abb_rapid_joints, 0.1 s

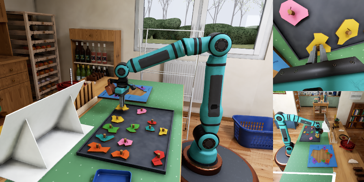R joints -7 -2 114 0 67 18, 611 72 60, 0 0 -100, 18 98 0, 10. Camera 349 1089 527, 16 -93 -33, -98 -18 4
MoveAbsJ [-7.5,-1.5,114.2,-0.1,67.2,17.8], vmax, fine, tool0;
g_MoveTo 10.3;

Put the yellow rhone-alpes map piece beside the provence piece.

MoveAbsJ [-3.1,-2.4,113.2,-0.1,69.1,12.4], vmax, fine, tool0;
g_MoveTo 0.3;
